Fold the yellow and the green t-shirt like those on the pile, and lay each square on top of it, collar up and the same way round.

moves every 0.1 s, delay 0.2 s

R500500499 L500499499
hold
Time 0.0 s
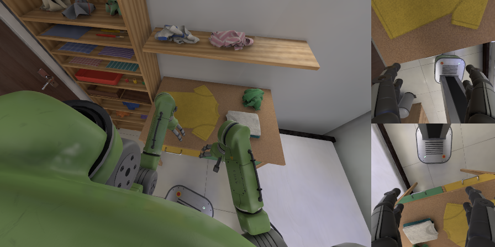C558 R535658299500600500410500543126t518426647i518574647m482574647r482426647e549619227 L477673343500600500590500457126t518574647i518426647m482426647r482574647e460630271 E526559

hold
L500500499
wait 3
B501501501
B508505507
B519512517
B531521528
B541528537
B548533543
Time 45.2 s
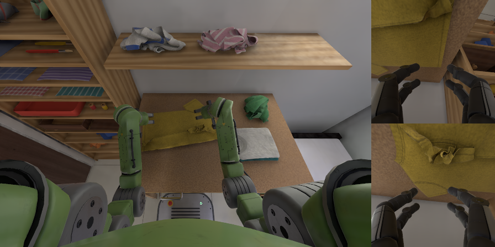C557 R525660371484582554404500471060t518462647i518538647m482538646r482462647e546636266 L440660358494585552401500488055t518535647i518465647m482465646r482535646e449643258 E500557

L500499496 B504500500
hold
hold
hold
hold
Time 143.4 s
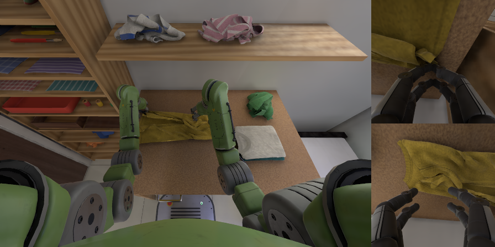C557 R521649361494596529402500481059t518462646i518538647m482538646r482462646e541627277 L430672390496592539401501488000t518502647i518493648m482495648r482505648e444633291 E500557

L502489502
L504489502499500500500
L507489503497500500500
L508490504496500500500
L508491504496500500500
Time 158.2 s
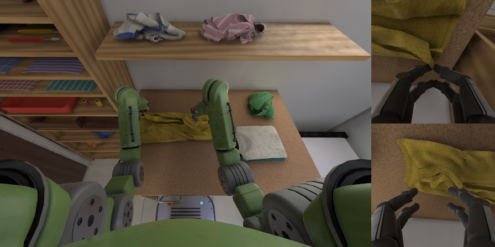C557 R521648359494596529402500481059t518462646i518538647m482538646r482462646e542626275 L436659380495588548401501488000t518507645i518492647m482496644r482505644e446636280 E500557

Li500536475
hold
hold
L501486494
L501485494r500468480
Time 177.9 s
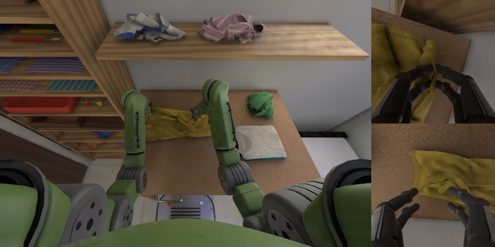C557 R521649360494596529402500481059t518462646i518538647m482538646r482462646e541626276 L444659378495585552489448585001t518511646i518495644m482492644r482508645e449640276 E500557

hold
hold
hold
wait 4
L501490496
L501488494
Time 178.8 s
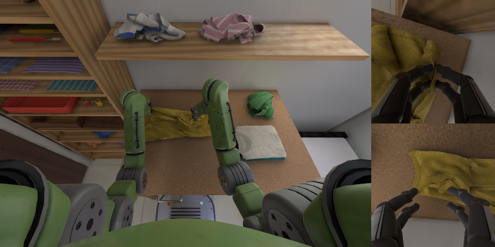C557 R521648360494596529402500481059t518462646i518538647m482538646r482462646e542626276 L444658377495586552489448585000t518511646i518494644m482492644r482508645e449640276 E500557

L502487494
L502487494t500475486i500529481
hold
hold
Li500530481r500467479
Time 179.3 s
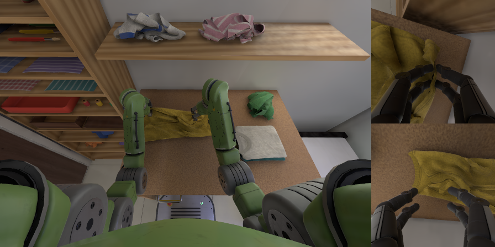C557 R521649360494596529402500481059t518462646i518538647m482538646r482462646e542626275 L444656376495586551489448585001t518511647i518494644m482492644r482508645e449640275 E500557

hold
L501489496t500474485m500532481
Li500530480
L502488495
L502486494m500532480r500466479
L502485493
L502484493
Li500530480
Lt500474485
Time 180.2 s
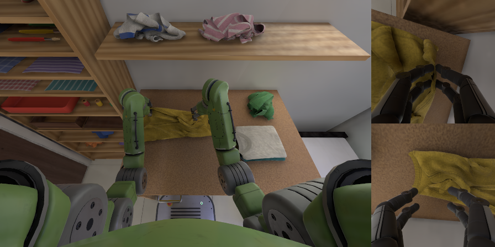C557 R521648360494596529402500481059t518462646i518538647m482538646r482462646e542626275 L444654375495585552489448585000t518510647i518495645m482492645r482508646e449639275 E500557

hold
Lr500465478
hold
hold
Lm500533479
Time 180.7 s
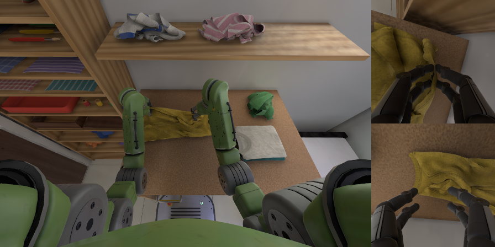C557 R521649360494596529402500481059t518462646i518538647m482538646r482462646e542626276 L444654375495586552489448585000t518510647i518495645m482492645r482508646e449639275 E500557

hold
L501491496
L502489495
L502488494
L502487494t501474484
hold
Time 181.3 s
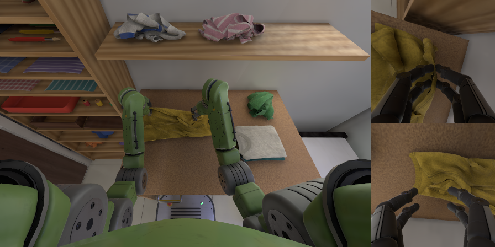C557 R521649360494596529402500481059t518462646i518538647m482538646r482462646e542626275 L444653374495586551489448585000t518510647i518495645m482492645r482508646e449639275 E500557

Lm500534479r500465477
Li500531479
hold
hold
hold
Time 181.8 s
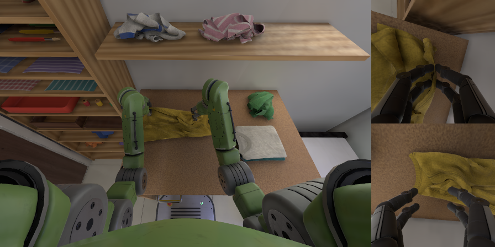C557 R521649360494596529402500481059t518462646i518538647m482538646r482462646e542626275 L444653374495586551489448585000t519510647i518495645m482492646r482508646e449639275 E500557

hold
L502489495
L502487494
L502486494
L502485494t500474484
Lt500475485m500534478
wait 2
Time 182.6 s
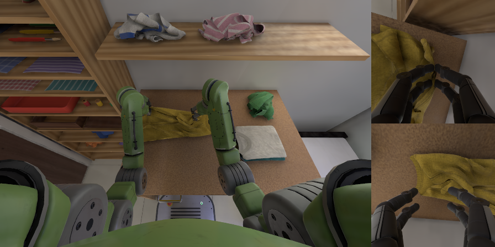C557 R521648360494596529402500481059t518462646i518538647m482538646r482462646e542626276 L444650373494585552489448585000t518508646i518495645m482492646r482508647e449639275 E500557

hold
hold
hold
hold
L503492496
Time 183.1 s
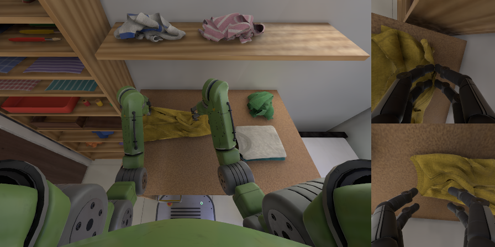C557 R521649360494596529402500481059t518462646i518538647m482538646r482462646e542626276 L444650373494585552489448585000t518508646i518495645m482492646r482508647e449639275 E500557

L503490495
L503489494
L503489494
L503489495
hold
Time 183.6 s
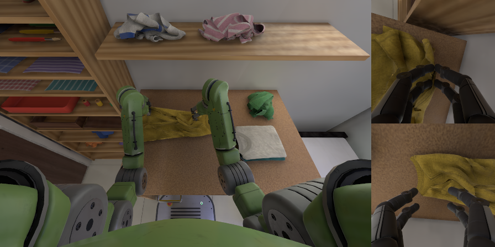C557 R521649360494596529402500481059t518462646i518538647m482538646r482462646e542626276 L444649372494586551489448585000t518508646i518495645m482492646r482508647e450638275 E500557

hold
hold
hold
hold
hold
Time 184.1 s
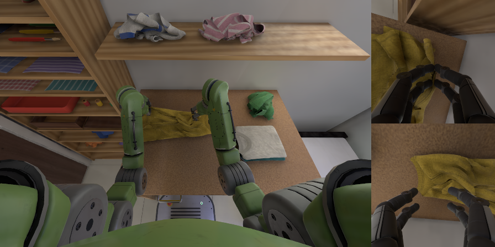C557 R521649360494596529402500481059t518462646i518538647m482538646r482462646e542626275 L444649371494586551489448585000t518508646i518495645m482492646r482508647e450638275 E500557

hold
hold
L503489495
L503488494
L503487494
L503486493
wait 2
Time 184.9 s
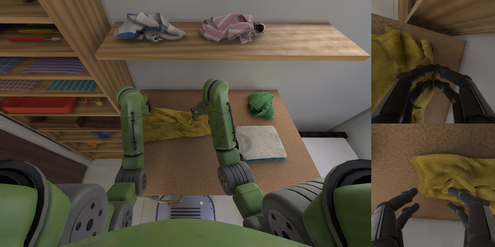C557 R521649360494596529402500481059t518462646i518538647m482538646r482462646e542626275 L444648370494586551489449585000t518509646i518495645m482493646r482508647e450638274 E500557

hold
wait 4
L503492498
L503497501
L502500503
L502503504
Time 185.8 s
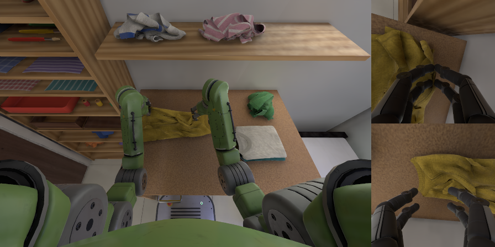C557 R521649360494596529402500481059t518462646i518538647m482538646r482462646e542626275 L444649371494586551489448585000t518509646i518495645m482493646r482508647e450638274 E500557

L501505504
L501507504
L503508502499500500500
L506508498497500500500
L507509495496500500500r500464476
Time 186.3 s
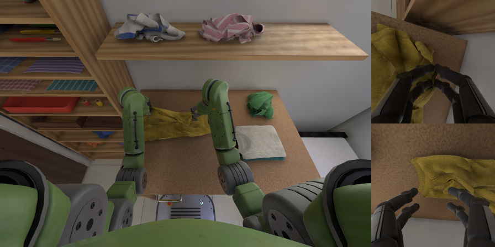C557 R521648360494595529402500481059t518462646i518538647m482538646r482462646e541626277 L444653375494586551489448585000t518508646i518495645m482492646r482508647e449639276 E500557

L508509494496500500500
L507509495496500500500
L507509495496500499500
L507509495496500499500
L507508495496500499500
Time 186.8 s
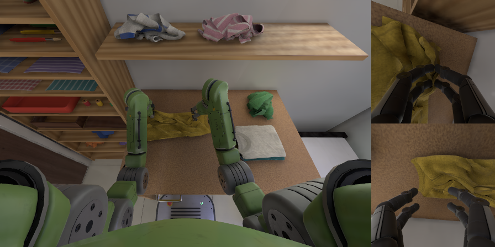C557 R521648361494595529402500481059t518462646i518538647m482538646r482462646e541626277 L448659373494589545489454588000t518508646i518495644m482492646r482508647e450639277 E500557

L507508496496500499500
L507508496496500500500
L506509495496500500500
L506509495496500499500
L507509495496500499500
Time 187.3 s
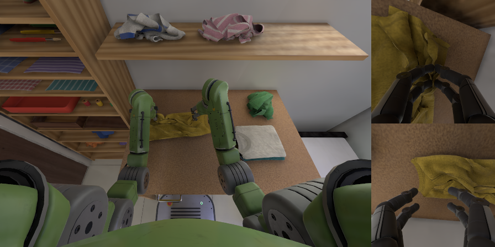C557 R521648361494596529402500481059t518462646i518538647m482538646r482462646e541626277 L451664371495592539488461591000t518508646i518495644m482492646r482508647e451639277 E500557

L507507496497500500500i500530480
L504504497t500481490i500523487m500526485r500473484
Lt500494496i500506497m500510495r500489494
Lt500503500i500494502m500497500r500502499
Lt500503500i500492502m500496501r500504500
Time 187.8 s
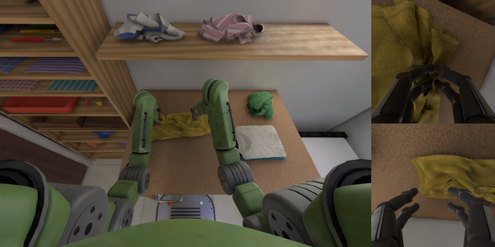C557 R521648361494596529402500481059t518462646i518538647m482538646r482462646e541626277 L453667369495594535488465593000t518509646i518495645m482492646r482509647e452639277 E500557

Lt500503500i500492502m500495501
Lt500503501i500494501m500495501r500504501
Lt500504500i500495500m500495500r500505500
Li500497500
Lr500502500
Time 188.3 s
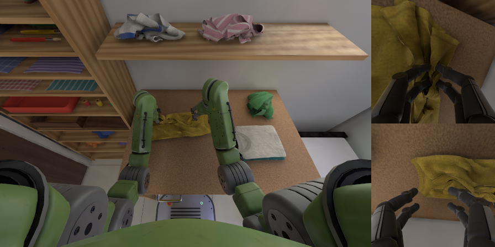C557 R521648361494596529402500481059t518462646i518538647m482538646r482462646e541626277 L453667369495594535488465593014t518515647i518485647m482485647r482515647e451639277 E500557

hold
hold
Lt500504500i500496500m500496500r500504500
hold
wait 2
Lt500505500i500495500m500495500r500504500
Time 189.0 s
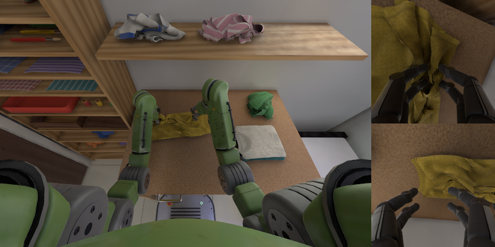C557 R521648361494596529402500481059t518462646i518538647m482538646r482462646e541626277 L453667369495594535488465593023t518519646i518481647m482481647r482520647e451639277 E500557

Lr500504500
Lt500503500
hold
Lt500504500i500496500m500495500r500505500
Li500496500
hold
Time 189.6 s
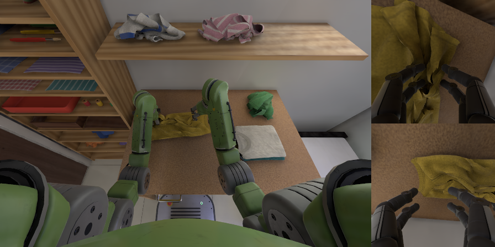C557 R521648361494596529402500481059t518462646i518538647m482538646r482462646e541626277 L453667369495594535488465593034t518525646i518475647m482475647r482525647e451639277 E500557

hold
L500497500499500500500t500501500i500499500m500499500r500501500
L499492503i500499500m500499500
L497488505498500499500t500502500i500498500m500498500r500501500
L497487505498500499500
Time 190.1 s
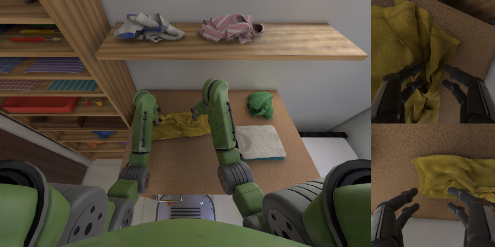C557 R521648361494595529402500481059t518462646i518538647m482538646r482462646e541626277 L453665370496594534488466593041t518528646i518472647m482472647r482528647e451638279 E500557

L498487505498501500500t500502500i500498500m500498500r500502500
L498487505498501500500
L496490506497500500500
L494496508497499500500
L493499509497500500500i500499500m500499500r500501500
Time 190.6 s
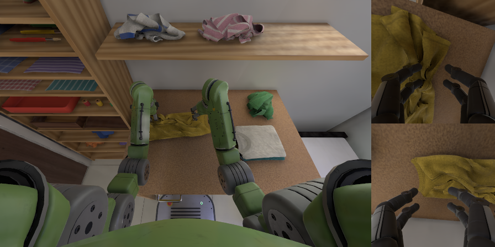C557 R521648361494595529402500481059t518462646i518538647m482538646r482462646e541626277 L452660373497595529488470595045t518531646i518470647m482470647r482530647e451634285 E500557

L493500509497500499500
L493501509498500499500t500501500
L493501509498500500500
L493501510497500500500i500499500m500499500r500501500
L493500510497500500500
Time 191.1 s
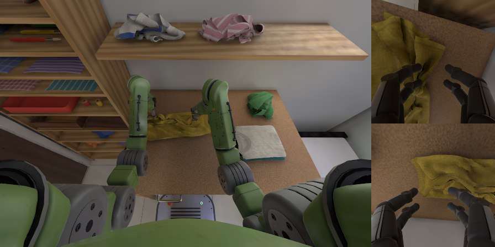C557 R521648361494595529402500481059t518462646i518538647m482538646r482462646e541626277 L448661379497597524488476596047t518531646i518469647m482469647r482531647e450630292 E500557

L493500509498500500500t500501500i500499500
L494500509498500500500
L493501509498500499500i500499500m500499500r500501500
L493501510497500499500
L493501510497500500500t500501500i500499500r500501500
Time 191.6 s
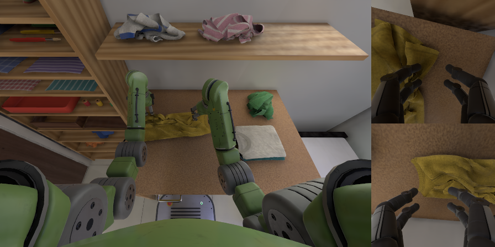C557 R521648361494595529402500481059t518462646i518538647m482538646r482462646e541626277 L444662384498598519488481597048t518532646i518468647m482468647r482532647e448626299 E500557

L493500510498500500500
L495500507499500500500
hold
hold
hold
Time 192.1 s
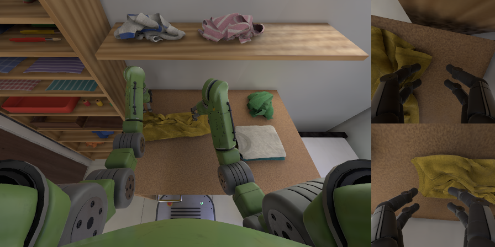C557 R521648360494596529402500481059t518462646i518538647m482538646r482462646e541626276 L441662388499599515488485598050t518533646i518467647m482468647r482532647e446622304 E500557

L500499499
L500499499500499500500t500498500i500502500m500501500r500499500
L499499500500493499500t500497500i500506499m500505499r500494499
L499499501501487497500t500498500i500502500m500502500r500497500
L498499501502485496500t500497499i500504499m500504499r500495499
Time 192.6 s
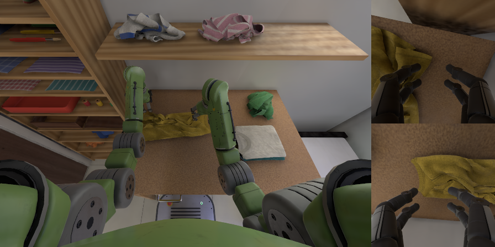C557 R521648360494596529402500481059t518462646i518538647m482538646r482462646e541626277 L441662388498599515484485597046t518531646i518469647m482469646r482531647e446622305 E500557

L499499501502484497500t500492499i500511498m500511498r500489498
L499499501502484497500t500499500i500501500m500500501r500499500
L499499501502484496500t500495500i500507499m500507499r500492499
L499499501502484496500t500500501i500498501m500499501r500502501
L499500500502484497500t500497499i500504499m500505499r500496499
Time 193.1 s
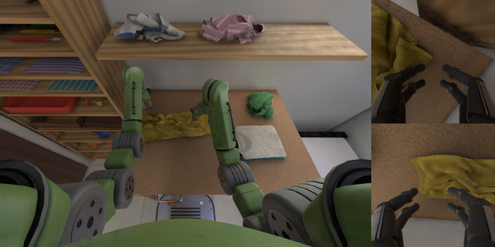C557 R521648360494596529402500481059t518462646i518538647m482538646r482462646e541626277 L440662390500598518453484587032t518525646i518477645m482476646r482522646e446622304 E500557

L499500500502484497500t500491498i500512497m500513497r500488497
L498499501502484497500t500497501i500501501m500502501r500499501e499502500
L498498501502484497500t500497500i500504500m500504500r500496500
L499499501502484496500t500502501i500497502m500497502r500504502
L499499502502485496500t500499500i500501500m500501500r500499500
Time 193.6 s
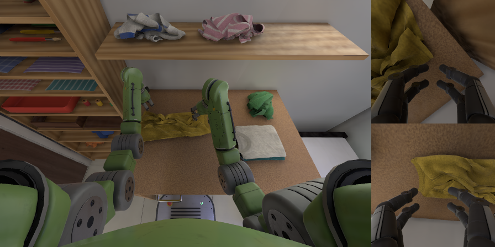C557 R521648360494596529402500481059t518462646i518538647m482538646r482462646e541626277 L439662391500598521431485570023t518520646i518482645m482482646r482517646e445622303 E500557

L499500501501485497500t500495499i500506498m500507498r500494498
L499499501501484497500t500497501i500501501m500500501r500500501
L499499501502484496500t500496499i500506499m500506499r500494499
L498499501502484496500t500500501i500498502m500499502r500501502
L498499501502484497500t500498499i500502499m500503499r500497499
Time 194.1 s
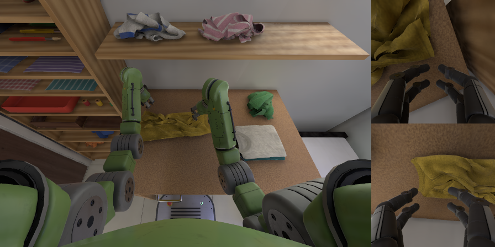C557 R521648360494596529402500481059t518462646i518538647m482538646r482462646e541626277 L439662392500597524413488547016t518517646i518485646m482485646r482515646e445622303 E500557

L499499501502484497500t500492497i500511496m500511496r500489496
L499499501502484497500t500497501i500503501m500502501r500498501
L499499501502484497500t500499502m500499502r500501502
L499499501502484496500t500501501i500499501m500500501r500500501
L499500500502484496500t500491496i500513494m500514494r500486494
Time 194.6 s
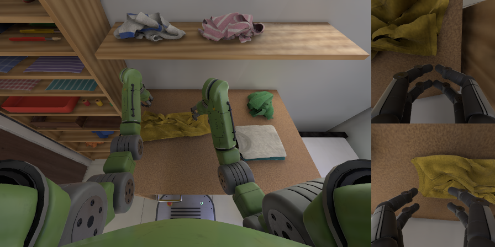C557 R521648360494596529402500481059t518462646i518538647m482538646r482462646e541626277 L438662393498596527402493516007t518512647i518489646m482490646r482510646e445622302 E500557

L498499501502484497500t500495500i500504500m500503500r500497500
L499499501502485497500t500498502m500501502r500499502
L499499501502486497500t500499502i500500503m500502502r500498502
L499504499502491498500t500497500i500501501m500502500r500498500
L499509497t500492497i500510496m500511495r500489495
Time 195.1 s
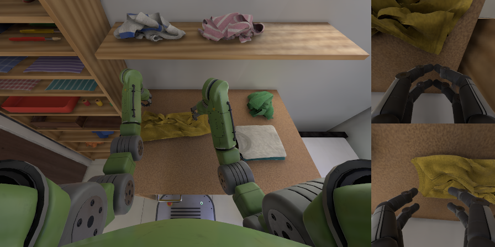C557 R521648360494596529402500481059t518462646i518538647m482538646r482462646e541626277 L437662394496595530401500489000t518508647i518493647m482493647r482507647e445622301 E500557

L498512495502499500500t500483491i500523487m500524486r500476486
L498512495503500500500t500482490i500526485m500527485r500474485
L498512495503500501500t500489495i500515492m500516492r500484492
L498511495502500501500t500497499i500505498m500505498r500495498
L499508497t500499499i500503499m500503498r500497498
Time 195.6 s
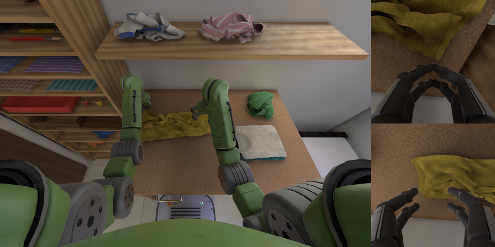C557 R521648360494596529402500481059t518462646i518538647m482538646r482462646e541626277 L436668393496594533401500487000t518505646i518495646m482495646r482505646e445627297 E500557

L500505499
L501503499t500494496i500509495m500510495r500490495
L501502499t500484491i500522487m500523487r500477487
L500502499t500476485i500533477m500534477r500466477
L500501499t500476485m500534476
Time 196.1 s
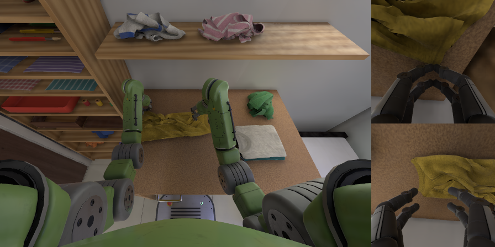C557 R521648360494596529402500481059t518462646i518538647m482538646r482462646e541626277 L435671392495594534401500487000t518506646i518495646m482495646r482506646e445628296 E500557

L500501499m500533477
L500502499t500477486r500467477
Lt500476486i500533478m500534477r500466477
hold
hold
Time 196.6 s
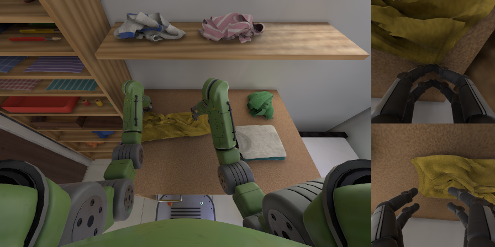C557 R521648361494596529402500481059t518462646i518538647m482538646r482462646e541626277 L435672392495594534401500487000t518504645i518495646m482495646r482505645e445628296 E500557

hold
L501499500
L500499502
L500500502
L499500502
L500499502
L500499503
L500499503
